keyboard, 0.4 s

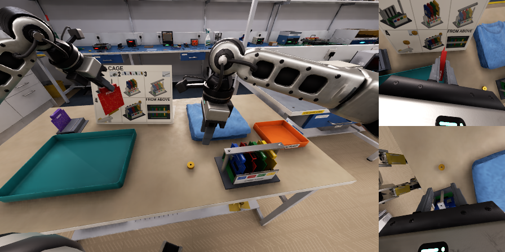R 48 263 273, -13 99 -1, 0 1 100, 44. L -290 185 435, 16 81 56, 96 0 -27, 11. Base. Head 16 40. Camera 440, 0 64 76, 100 0 0

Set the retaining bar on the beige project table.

R> d88 r7 s4 k1 q4 j14 L> x11
